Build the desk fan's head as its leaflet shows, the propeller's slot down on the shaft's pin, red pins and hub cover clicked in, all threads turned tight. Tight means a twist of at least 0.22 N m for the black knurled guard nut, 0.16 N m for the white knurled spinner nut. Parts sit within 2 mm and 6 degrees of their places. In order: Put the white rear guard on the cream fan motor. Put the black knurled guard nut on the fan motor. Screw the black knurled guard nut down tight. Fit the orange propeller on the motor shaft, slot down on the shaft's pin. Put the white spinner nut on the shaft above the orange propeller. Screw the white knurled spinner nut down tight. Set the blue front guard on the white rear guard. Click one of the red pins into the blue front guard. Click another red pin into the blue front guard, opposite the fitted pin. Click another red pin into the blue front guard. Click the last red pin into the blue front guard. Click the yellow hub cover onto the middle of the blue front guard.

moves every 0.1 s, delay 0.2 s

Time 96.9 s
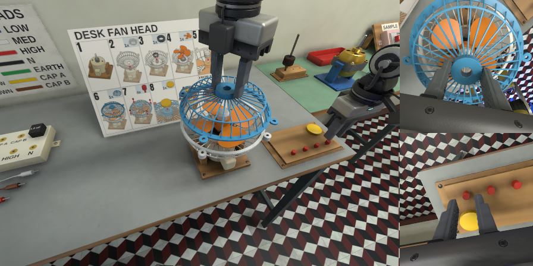C547 R591588334500600500405500469025e618521268 L511549326500600500575500434043e443491302 E502547

hold
hold
hold
L500501500
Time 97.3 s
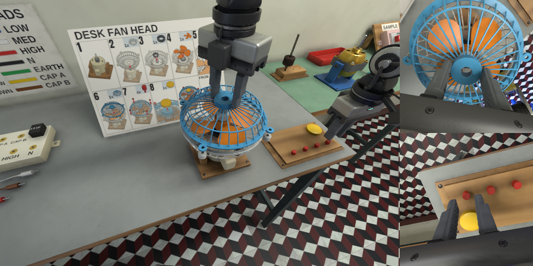C547 R591588334500600500405500469025e618521268 L511552326500600500575500434043e443492302 E502547

L500503500
L500505500
L500506500
L500505500
L500504500
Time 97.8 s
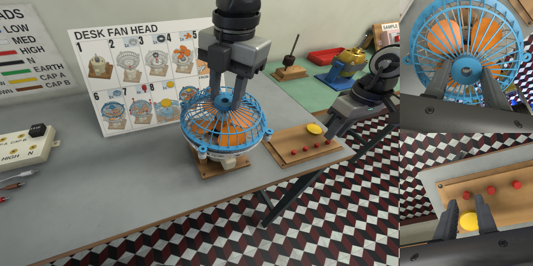C547 R591588334500600500405500469025e618521268 L511554327500600500575500434043e443493303 E502547

L500503500
L500503500e501498499
hold
hold
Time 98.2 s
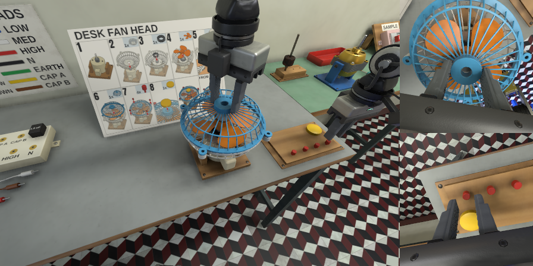C547 R591588334500600500405500469025e618521268 L511555327500600500575500434043e443493303 E502547

L500500500500500500515
hold
hold
hold
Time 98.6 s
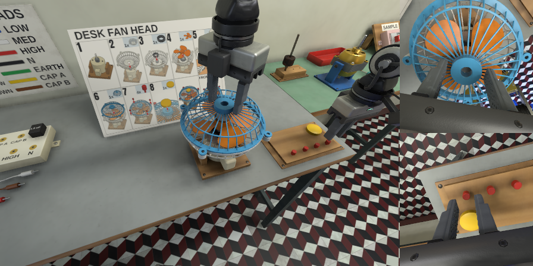C547 R591588334500600500405500469025e618521268 L511555327500600500575500434058e443493303 E502547

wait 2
R500509500 L500492500
R500516499 L498485499
R500517499 L490483496
R500512500 L478486491
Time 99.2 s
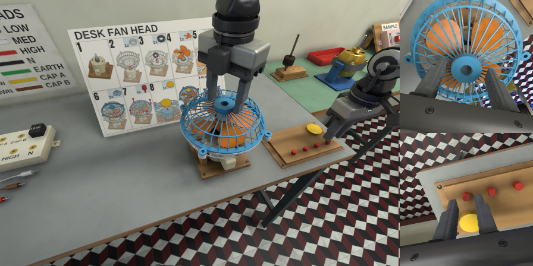C547 R591592333500600500405500469025e618523268 L510552326500600500575500434058e443492302 E502547

R500507500 L465489485
R500502500500500500475 L456492480e454490487
R500500500 L451495479e450492484
L450497478e449497481
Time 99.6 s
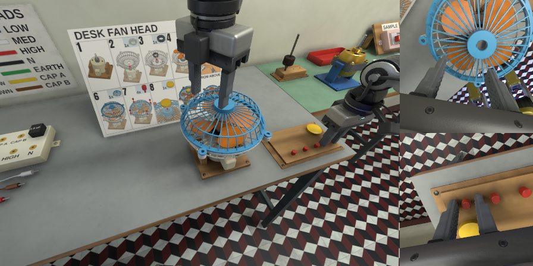C547 R591595333500600500405500469023e618524269 L497547321500600500575500434058e428488299 E502547

L450498479e450501479
L450498479e451505476
L450498479e452508473
L451499479e454511471
